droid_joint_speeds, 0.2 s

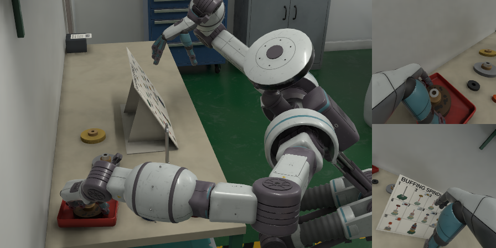R joints 155 43 -56 122 92 -115 75, 590 -119 287, 0 0 -100, 100 0 0, 119, tips 21 -14 152, 30 130 154, 6 130 154. L joints 5 107 39 94 126 -49 3, 794 457 29, -8 -42 -91, -98 18 0, 62, tips 21 -1 153, 21 -111 155, 8 -56 78. Torso joints 128. Camera 388 1635 961, 8 -88 -47, -100 -9 0

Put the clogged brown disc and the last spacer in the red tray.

[0.00, 0.00, 0.00, 0.00, 0.00, 0.00, 0.00, 0.00, 0.000, 0.000, 0.000, 0.000, 0.000, 0.000, 0.000, 0.000, 0.000, -0.02, 0.00, 0.00, -0.01, 0.01, 0.01, -0.01, 0.59, 0.004, 0.075, -0.005, -0.005, -0.076, -0.005, 0.000, 0.000, 0.000, 0.000]
